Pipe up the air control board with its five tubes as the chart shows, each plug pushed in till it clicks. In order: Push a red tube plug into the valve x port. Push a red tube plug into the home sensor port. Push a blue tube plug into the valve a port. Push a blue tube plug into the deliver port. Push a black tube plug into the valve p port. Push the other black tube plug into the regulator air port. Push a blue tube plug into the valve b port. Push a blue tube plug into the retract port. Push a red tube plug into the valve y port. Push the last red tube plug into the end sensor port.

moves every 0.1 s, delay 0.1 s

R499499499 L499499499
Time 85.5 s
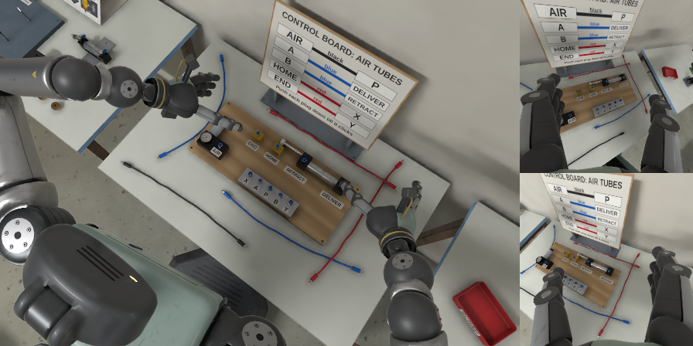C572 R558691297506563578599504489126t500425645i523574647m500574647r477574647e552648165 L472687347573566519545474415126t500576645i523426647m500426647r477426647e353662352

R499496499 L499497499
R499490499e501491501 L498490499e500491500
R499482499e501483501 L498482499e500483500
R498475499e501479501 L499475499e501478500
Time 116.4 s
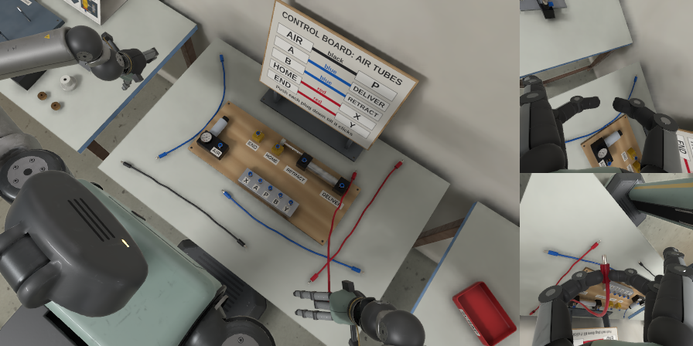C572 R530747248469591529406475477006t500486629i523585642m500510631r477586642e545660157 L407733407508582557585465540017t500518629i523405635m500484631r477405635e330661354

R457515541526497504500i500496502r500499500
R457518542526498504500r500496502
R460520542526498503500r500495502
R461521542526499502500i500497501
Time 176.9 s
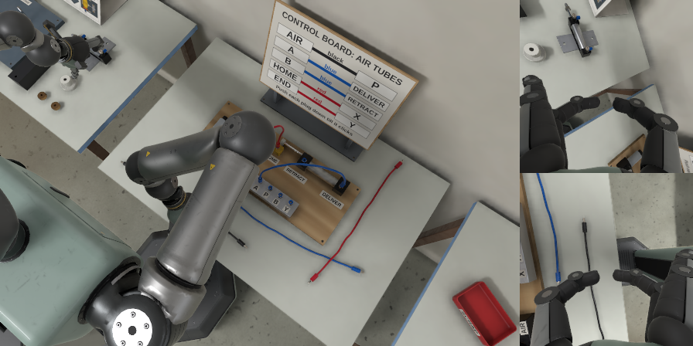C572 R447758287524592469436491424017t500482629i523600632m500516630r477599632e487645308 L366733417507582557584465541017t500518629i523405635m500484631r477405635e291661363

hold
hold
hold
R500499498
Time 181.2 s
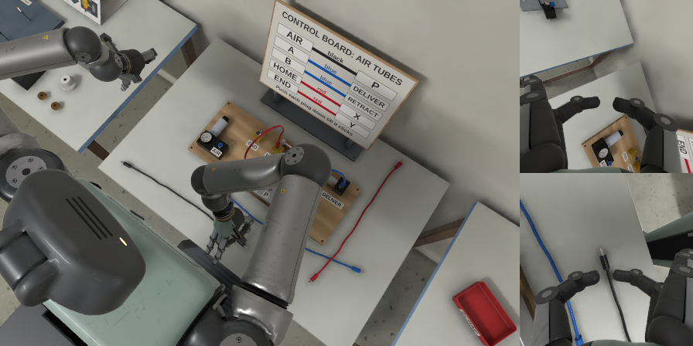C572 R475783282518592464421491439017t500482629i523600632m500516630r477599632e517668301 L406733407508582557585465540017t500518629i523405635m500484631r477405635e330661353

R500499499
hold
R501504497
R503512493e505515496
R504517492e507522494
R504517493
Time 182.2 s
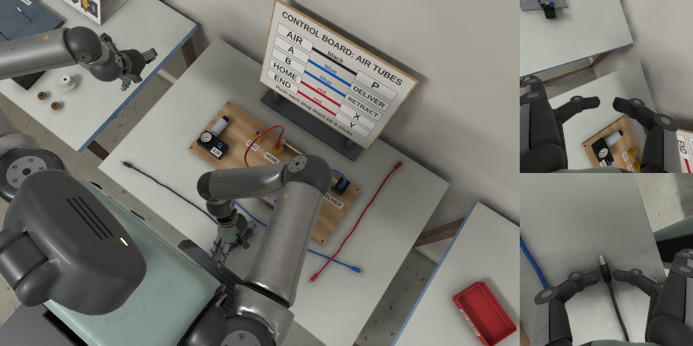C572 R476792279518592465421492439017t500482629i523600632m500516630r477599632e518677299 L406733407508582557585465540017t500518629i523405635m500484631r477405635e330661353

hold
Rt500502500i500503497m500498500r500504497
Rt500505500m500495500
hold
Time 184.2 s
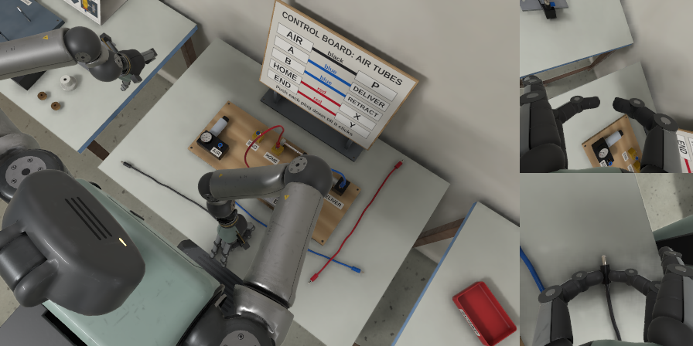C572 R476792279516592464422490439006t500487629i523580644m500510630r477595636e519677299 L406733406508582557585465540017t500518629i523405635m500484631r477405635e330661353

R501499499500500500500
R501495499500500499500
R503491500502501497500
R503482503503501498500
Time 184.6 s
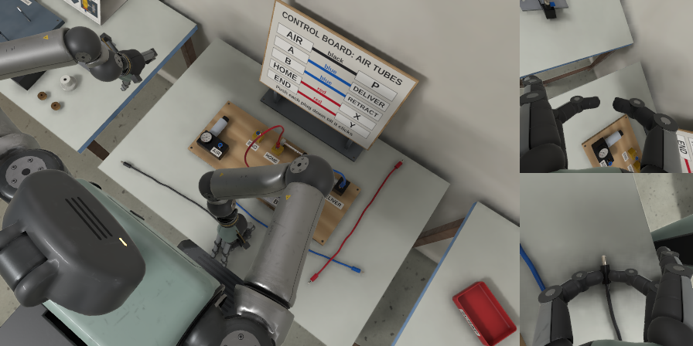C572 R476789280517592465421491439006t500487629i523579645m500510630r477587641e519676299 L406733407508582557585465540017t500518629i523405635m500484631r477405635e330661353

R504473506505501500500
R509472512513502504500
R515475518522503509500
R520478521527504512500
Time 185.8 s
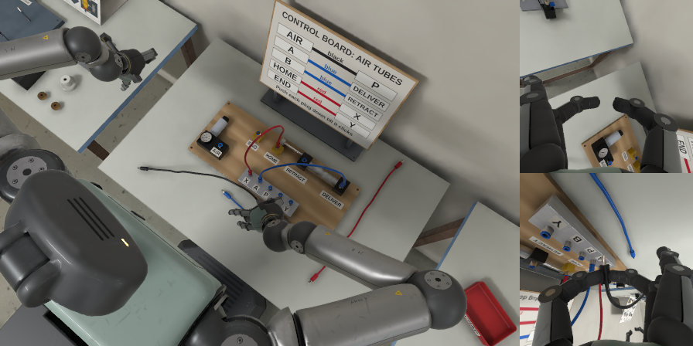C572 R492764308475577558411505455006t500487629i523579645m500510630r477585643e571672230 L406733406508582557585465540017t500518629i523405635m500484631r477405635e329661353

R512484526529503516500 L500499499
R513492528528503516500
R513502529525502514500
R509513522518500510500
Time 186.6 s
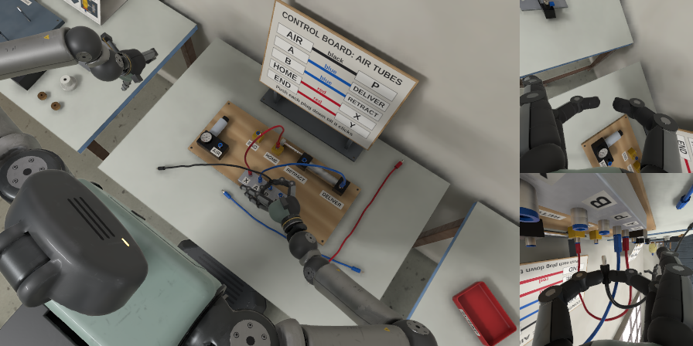C572 R499767324463533587408499461006t500487629i523579645m500510630r477585643e565694218 L406733406508582557585465540017t500518629i523405635m500484631r477405635e330661353

hold
hold
hold
hold
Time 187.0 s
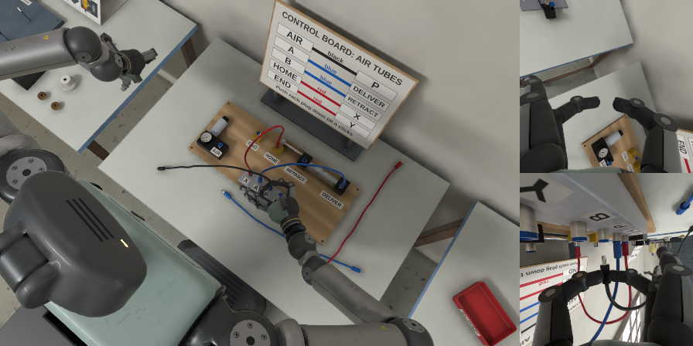C572 R499768324464533587408500461006t500487629i523579645m500510630r477585643e565695219 L406733407508582557585465540017t500518629i523405635m500484631r477405635e330661353

hold
hold
R500505497500500502500
R501509496500500504500
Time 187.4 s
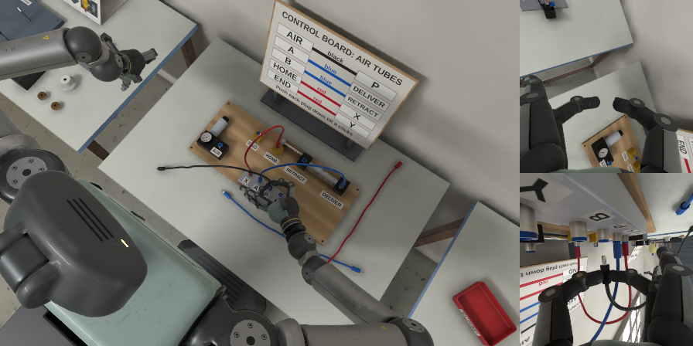C572 R499770323463532587408498461006t500487629i523579645m500510630r477585643e565696219 L406733406508582557585465540017t500518629i523405635m500484631r477405635e330661353

R501509497500500504500e498504504
R500506498
R500505499
R500505498
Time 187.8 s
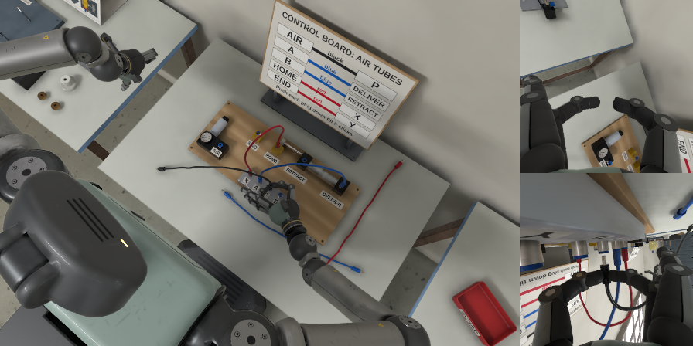C572 R499773323462531587408495461006t500487629i523579645m500510630r477585643e564697220 L406733406508582557585465540017t500518629i523405635m500484631r477405635e330661353

R500505499
R500505499
hold
hold
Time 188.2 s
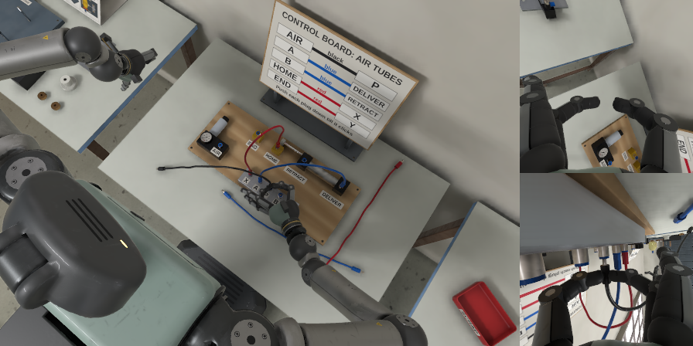C572 R500774323462531587408495461006t500487629i523579645m500511630r477585643e563698220 L406733406508582557585465540017t500518629i523405635m500484631r477405635e330661353

hold
R500505498
R500507497
R500508497
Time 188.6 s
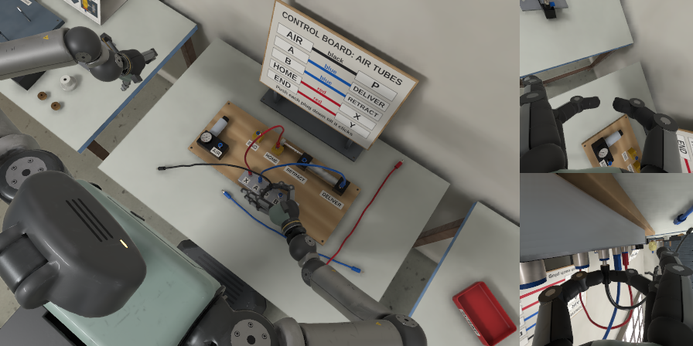C572 R500775323462531587408495461006t500487629i523579645m500511630r477585643e563699220 L406733406508582557585465540017t500518629i523405635m500484631r477405635e330661353

R500510497i500499500m500479487
R500511497
R500513497m500478485
hold
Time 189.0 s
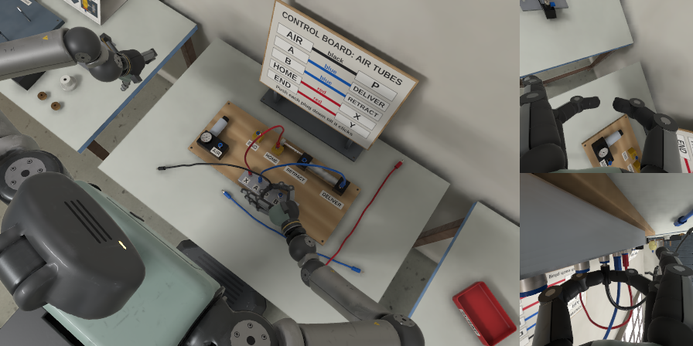C572 R500776323462530587408496461006t500487628i523578645m500511630r477585643e563700221 L406733406508582557585465540017t500518629i523405635m500484631r477405635e330661353

hold
hold
hold
R500506497
R500503497
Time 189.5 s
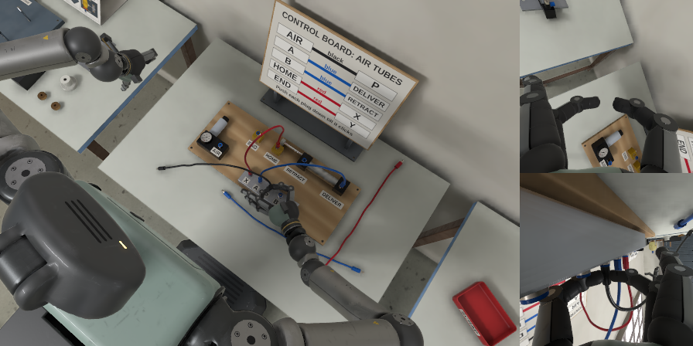C572 R499776323462531587408496461006t500487629i523578645m500511630r477585643e563700221 L406733406508582557585465540017t500518629i523405635m500484631r477405635e330661353

R500501497
R500499497
R500498497
hold
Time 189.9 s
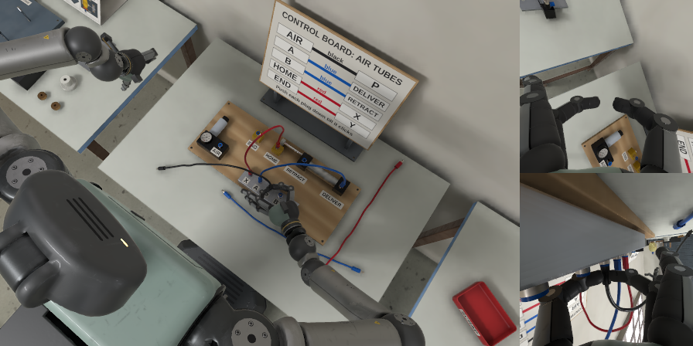C572 R499776323462532587408495461006t500487629i523578645m500510630r477585643e563700220 L406733407508582557585465540017t500518629i523405635m500484631r477405635e330661353

R500499498501500500500
hold
Rt500511493m500483489r500503498
Rt500504498m500494497r500501499
Rt500499500m500500501r500501500
Rm500501500
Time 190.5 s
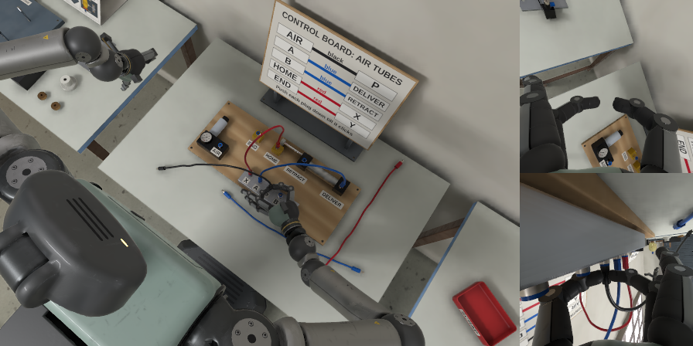C572 R499776323462531587408496461006t500486629i523578645m500510630r477583643e563700220 L406733406508582557585465540017t500518629i523405635m500484631r477405635e329661353

Rt500499500m500501500r500502499
Rt500499499m500501499
Rt500497500i500503499m500504500r500503498
Rt500495500i500510495m500505500r500507495
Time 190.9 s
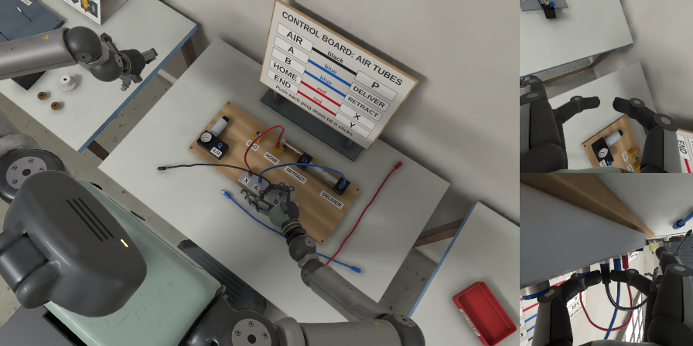C572 R500776323462531587408496461010t500484629i523578645m500512630r477586642e563700220 L406733406508582557585465540017t500518629i523405635m500484631r477405635e330661353

Rt500497500i500516491
Ri500518489r500512491
Ri500513491r500510492
Ri500509493
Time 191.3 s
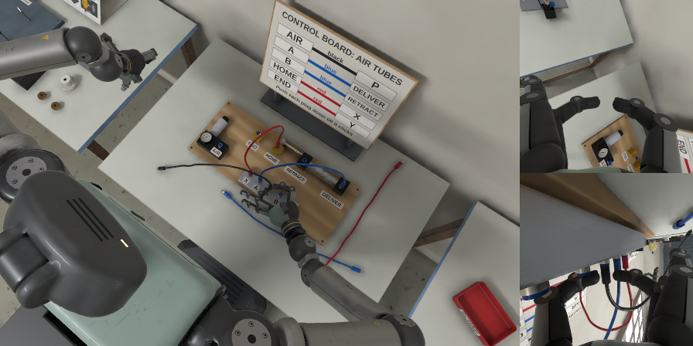C572 R500776323462531587408496461017t500482629i523597634m500517631r477591638e563700220 L406733406508582557585465540017t500518629i523405635m500484631r477405635e330661353

Ri500505496r500512490
hold
hold
R502498495i500502498 L500503495
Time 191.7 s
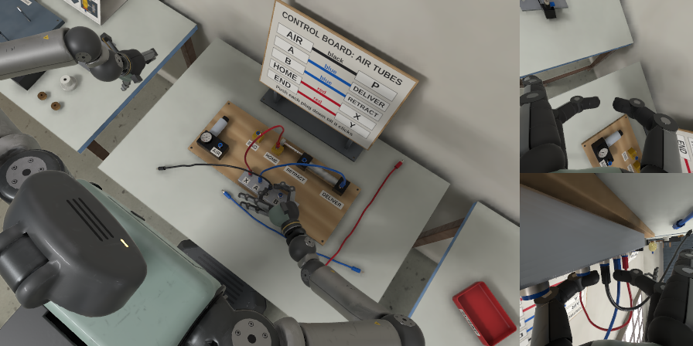C572 R500776323462531587408496461018t500481629i523601630m500517631r477599632e563700220 L406733406508582557585465540017t500518629i523405635m500484631r477405635e330661353

R504498491r500503498 L501508490499499500500
R510496484i500501499r500503497 L502515483497497499500
R518494479499500500500 L503522476494494498500
R532491477e506481470 L503530468489489498500
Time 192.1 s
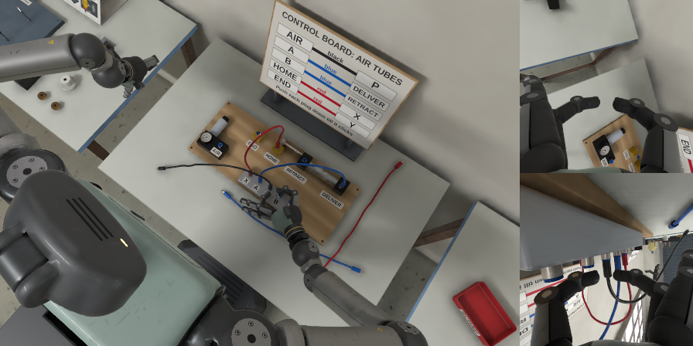C572 R504774317462532587408495462018t500481629i523602629m500517631r477602630e564696214 L407740400506585553582466545017t500518629i523405635m500484631r477405635e331663354

R545489479499500500500r500501499 L503536462484484497500
R554487482495503501500 L502539458482480498500
R558485486490506502500 L500539455481479499500
R558484488486508503500 L498536453482479500500
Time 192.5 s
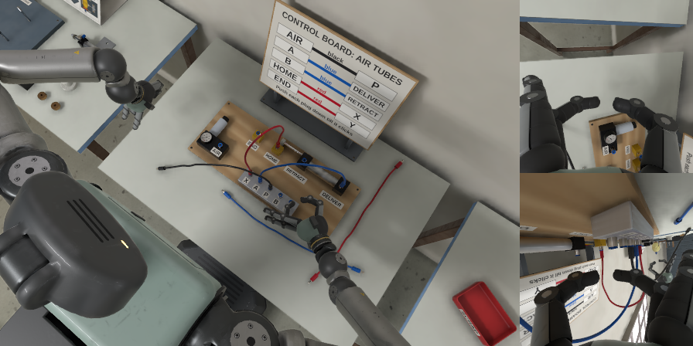C572 R526770309466538586406491466018t500481629i523602629m500517631r477603629e567684200 L407756382497595530565479573017t500518629i523405635m500484631r477405635e340668361

R559483489484510503500 L496533450482478501500e520506513
R559485490484512503500 L498525448483478502500e524498515
R560487492484513503500 L502517448484479504500e527492518
R562491493483513503500 L505512451486482504500e529491517
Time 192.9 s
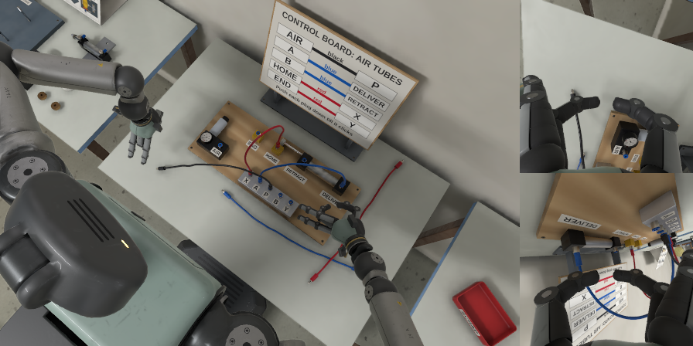C572 R552764305477557579403481486018t500481629i523602629m500517631r477603629e566672190 L406768359488599503537502593017t500518629i523405635m500484631r477405635e350669367

R562495496484514502500 L505510459489485504500e529494514
R560501499485514501500 L504516469492490503500e522502510
R558507503485515501500 L502522480495495502500
R555515510485515501500 L500522489
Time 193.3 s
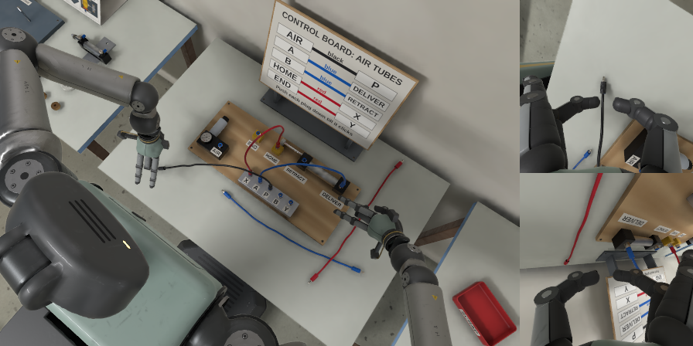C572 R583766304493575566404477515018t500481629i523602629m500517631r477603629e568668194 L408777344483598488521515597017t500518629i523405635m500484631r477405635e360669372

R550521518486516500500e511505549 L500518495
R543519529487516499500e509505559 L499510498
R535513538488515499500e505505566 L499503499
R525504550488516498500e499504574
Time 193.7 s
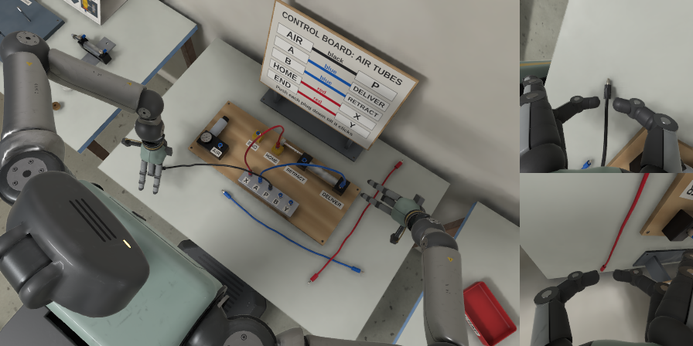C572 R602774318506586550410482541018t500481629i523602629m500517631r477603629e572671218 L409780343483598488521515596017t500518629i523405635m500484631r477405635e361672372

R515498555488516498500e492503580
R509496555491513498500
R506501546494509498500
R504511531496505498500
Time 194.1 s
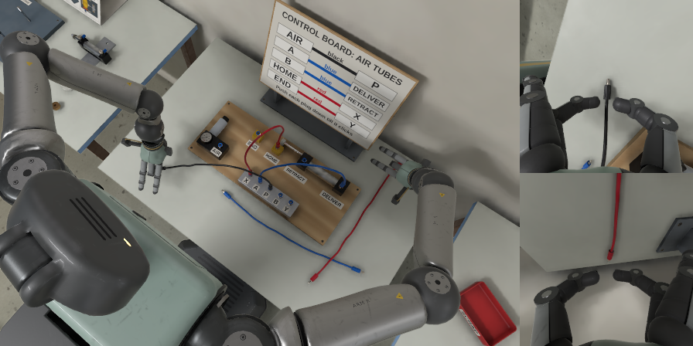C572 R607774337514591538418489556018t500481629i523602629m500517631r477603629e567673249 L408781344484598488522515596017t500518629i523405635m500484631r477405635e361672372

R503518520
R502519509500501499500
R501515504
R500508500 L500499499
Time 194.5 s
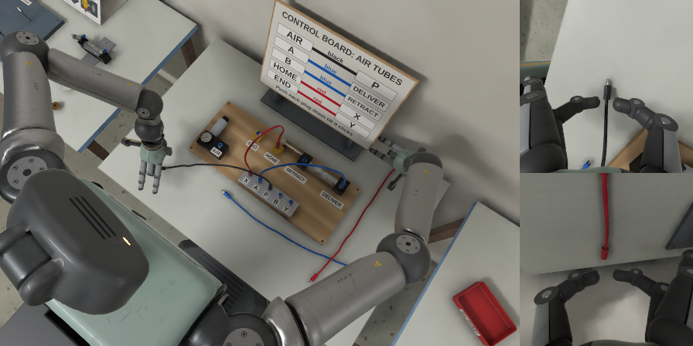C572 R608782343516592536419491558018t500481629i523602629m500517631r477603629e561679260 L408780344484598488522515596017t500518629i523405635m500484631r477405635e361672372

hold
hold
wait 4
R498499498 L499500499
hold
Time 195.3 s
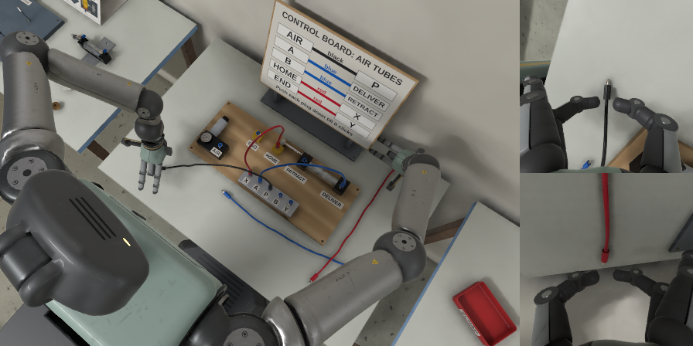C572 R608783344517592536419491558018t500481629i523602629m500517631r477603629e561680260 L408780344484598488522515596017t500518629i523405635m500484631r477405635e361672372

hold
hold
L500508498
R499499499 L501517497501500500500
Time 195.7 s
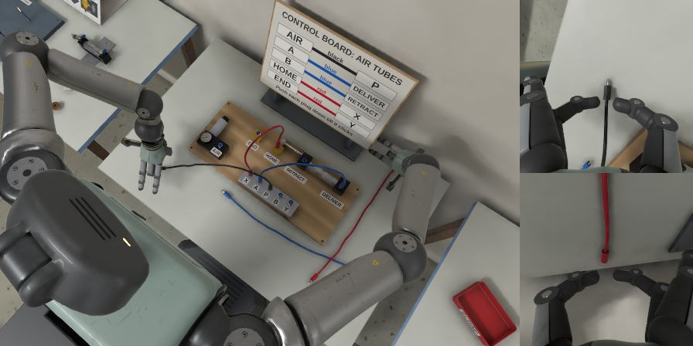C572 R608782343517592537419491558018t500481629i523602629m500517631r477603629e561680260 L408782343484598488522515596017t500518629i523405635m500484631r477405635e361673372

L501519497
L501516497
L501512497
L500509497500501500500
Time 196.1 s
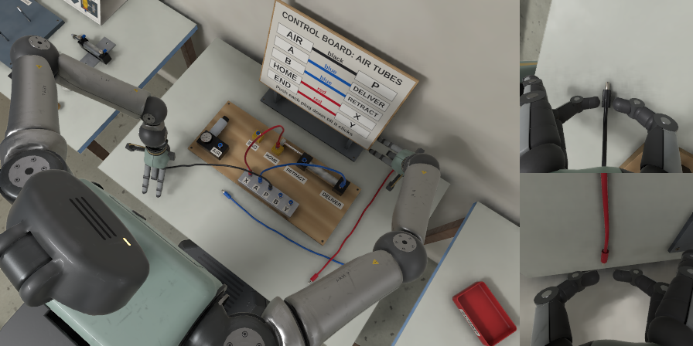C572 R608783344517592536419491558018t500481629i523602629m500517631r477603629e561680260 L409789342483598489522515597017t500518629i523405635m500484631r477405635e364677372

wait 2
L499499499
hold
Lt500498500i500493494m500502500r500493494
Lt500495500m500505500
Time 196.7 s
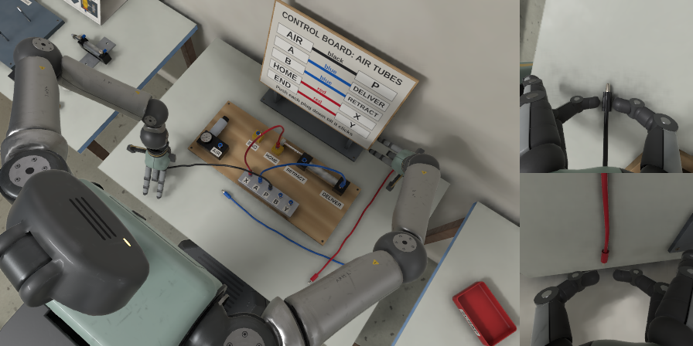C572 R608783344517592537419491558018t500481629i523602629m500517631r477603629e561680260 L409791342483598489522515596017t500518629i523405635m500484631r477405635e365678372

Li500493494r500493494
Lt500496500m500505500
Lt500501500m500501500
Lt500496497i500499499m500509495r500499499
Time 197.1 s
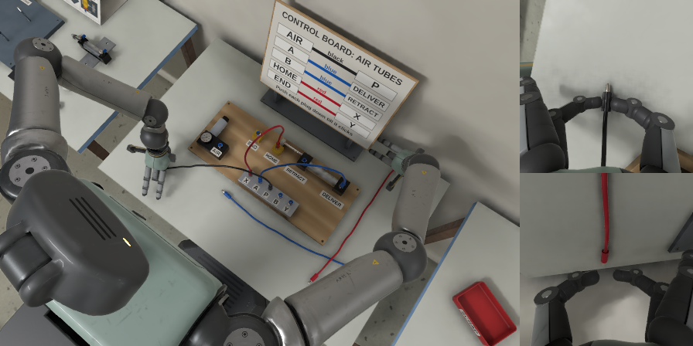C572 R608783344517592537419491558018t500481629i523602629m500517631r477603629e561680260 L409791342483598489522515596009t500514629i523399631m500487631r477399631e365678372

Lt500491494i500503502m500517489r500503502
Lt500486491i500506505m500522484r500506505
Li500507506m500520486r500507506
Lt500485491i500505504m500521486r500505504
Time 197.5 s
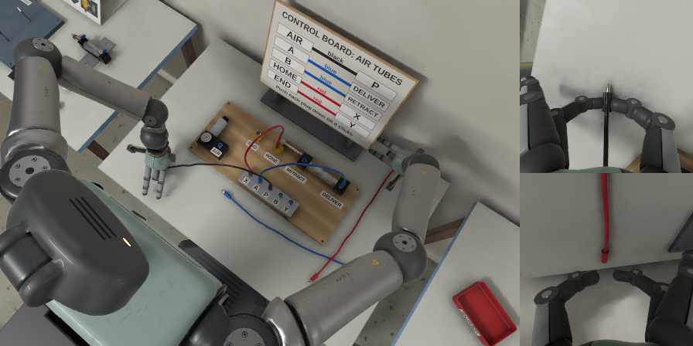C572 R608783344517592537419491558018t500481629i523602629m500517631r477603629e561680260 L409791342483598489522515596007t500514628i523405636m500490630r477405636e365678372

Li500504503r500504503
Lt500486491i500503502r500504502
Li500503502r500503502
hold
L499494500i500502501m500522485r500504503
L499487500r500503502
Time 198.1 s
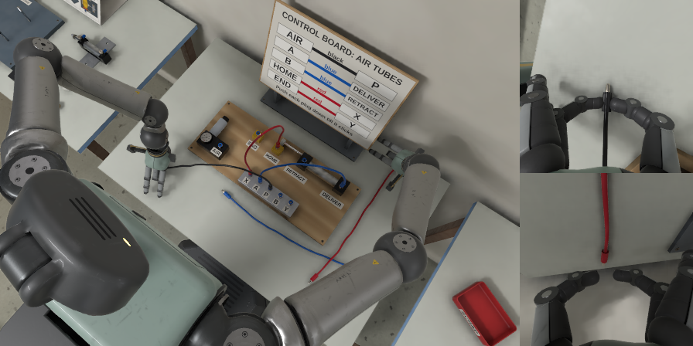C572 R608783344517592537419491558018t500481629i523602629m500517631r477603629e561680260 L409790342483598489522515596006t500513629i523411640m500489630r477411640e364677372

L501478502500500498500i500502501r500501501e495486500
L505472504500500496500i500503502r500499499
L514471508498501490500
L526474512496502484500
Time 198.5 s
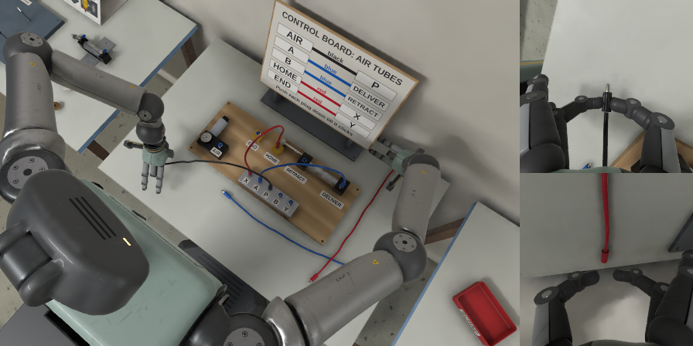C572 R608783344517592537419491558018t500481629i523602629m500517631r477603629e561680260 L411781344488599489523514596006t500513629i523413641m500489630r477413641e358671371

L538476514495502477500i500501500r500502501
L547477515494502472500
L552477516494502470500r500504502
L554477516495502469500i500503501
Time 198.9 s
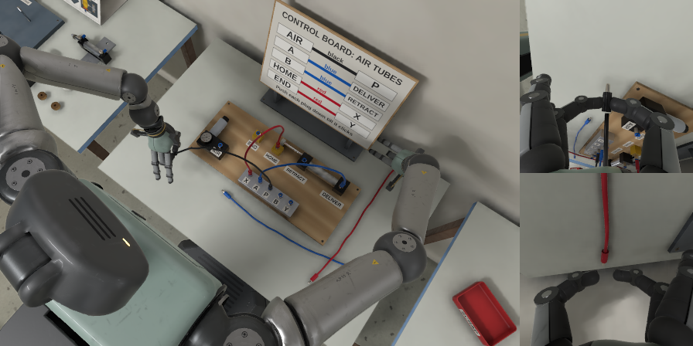C572 R608782344517592537419491558018t500481629i523602629m500517631r477603629e561680260 L429770350523595480531512594006t500513629i523416642m500489630r477414642e346668365

L551479515496501470500i500504502r500503501
L547481515497501471500i500505502r500503501
L539487512498501477500i500504502r500504502
L530495509499500485500i500504501r500504502e511507506
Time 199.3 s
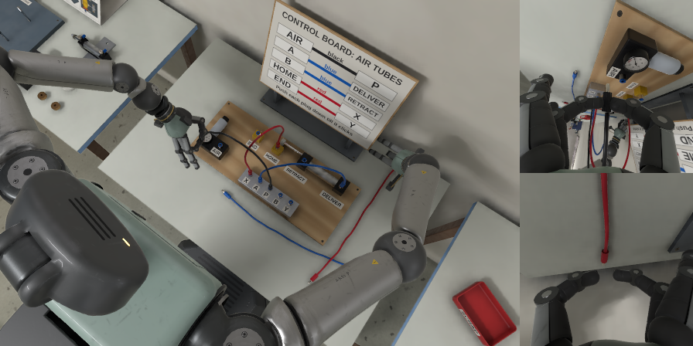C572 R608783344517592536419491558018t500481629i523602629m500517631r477603629e561680260 L451762357559577474536504593006t500513629i523420644m500489630r477418643e344670363

L520507505499500491500e514506508
L511516502
L504516500
L500513499
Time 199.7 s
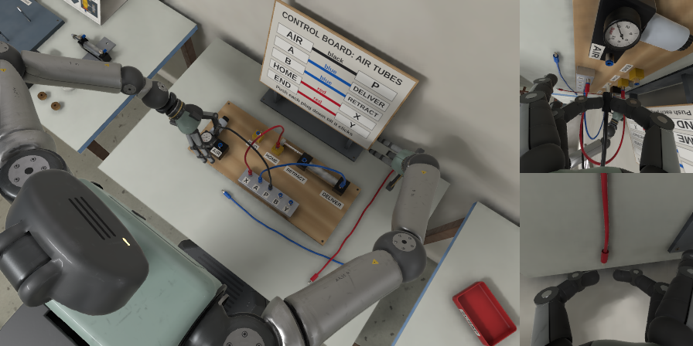C572 R608783344517592536419491558018t500481629i523602629m500517631r477603629e561680260 L460765359567569473537501593006t500513629i523423645m500489630r477421645e349673366

L499507498
hold
L500499499501499500500
hold
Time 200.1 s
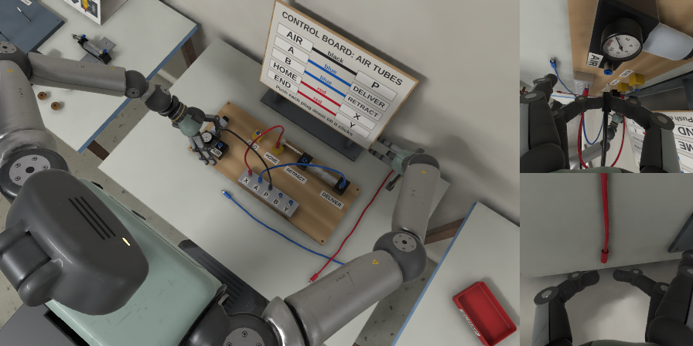C572 R608782344517592537419491558018t500481629i523602629m500517631r477603629e561680260 L459768359567569473537500593006t500513629i523423645m500489630r477421645e349673366

hold
hold
hold
L501505498498500495500
L502510497496500491500
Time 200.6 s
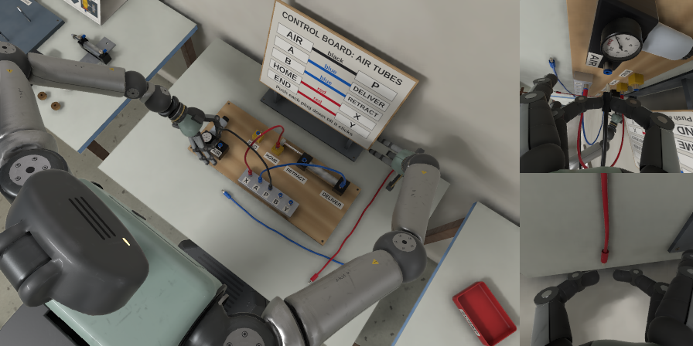C572 R608783344517592537419491558018t500481629i523602629m500517631r477603629e561680260 L460769359569567473536500593006t500513629i523423645m500489630r477421645e349674366

L501510497497500493500
L500507499
L500505499
L500504499
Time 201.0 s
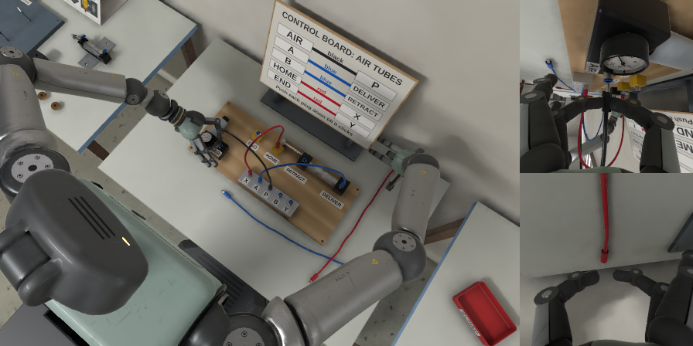C572 R608783344517592536419491558018t500481629i523602629m500517631r477603629e561680260 L460772359573562471536501593006t500513629i523423645m500489630r477421645e350677366

L500504498
L500504499
L500504499
hold
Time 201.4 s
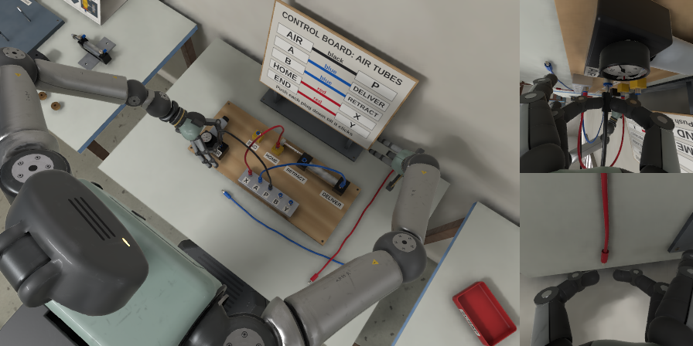C572 R607782343517592537419491558018t500481629i523602629m500517631r477603629e561680260 L461774358573562471536500593006t500513628i523423645m500489630r477421645e350678366

hold
L498505499
L498507499
L498509499
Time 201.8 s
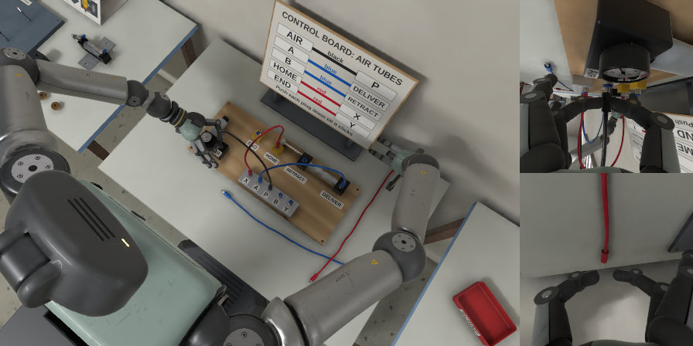C572 R608783343517592537419491558018t500481629i523602629m500517631r477603629e560680260 L460775358573562471536500593007t500513628i523423645m500489630r477421645e351679366

L498509499
L498511499
L498512499
hold
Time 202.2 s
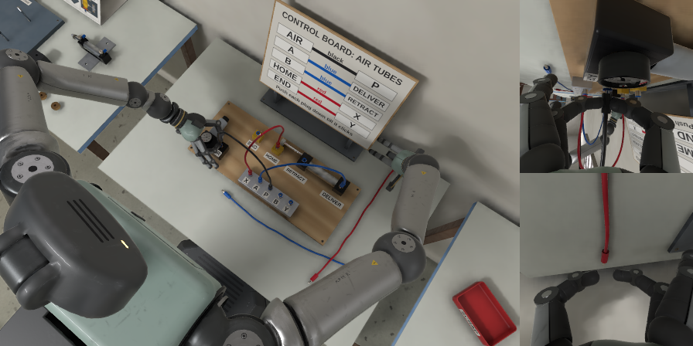C572 R608782343517592537419491558018t500481629i523602629m500517631r477603629e560680260 L461776358573562471536500593007t500513628i523423645m500489630r477421645e351680366

hold
hold
L498505499500500501500
L498502499
L498500499
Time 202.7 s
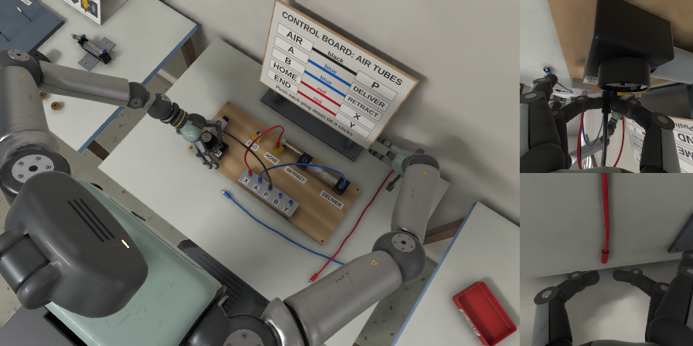C572 R608783343517592537419491558018t500481629i523602629m500517631r477603629e560680260 L460776358573562471536500593006t500513628i523423645m500489630r477421645e351679366

L498498498
hold
hold
R498507499500499500500 Lt500489493m500517489r500501500
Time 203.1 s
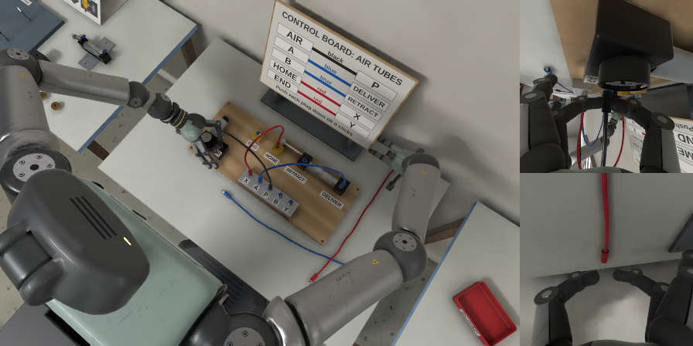C572 R608783344517592536419491558018t500481629i523602629m500517631r477603629e561680260 L460776358573563471536501593006t500514629i523423645m500490630r477421645e351679366

R498517501500498500500 Lt500496498m500506497
R498520502500498500500 Lt500500499m500500501r500499500
R500517502 L499499499t500501500m500499500r500499500
R500513501 Lm500499500
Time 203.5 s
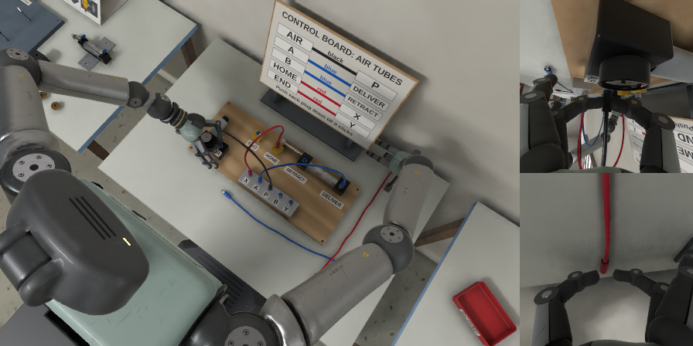C572 R608791345515592537418491556018t500481629i523602629m500517631r477603629e555686266 L460776358573562471536501593009t500515629i523423645m500488631r477421645e351679366

R499509500 Lt500501499m500499499
Lt500503499i500497499m500496499r500497499
R499500498 Lt500504499m500495499
Lm500496500r500498499
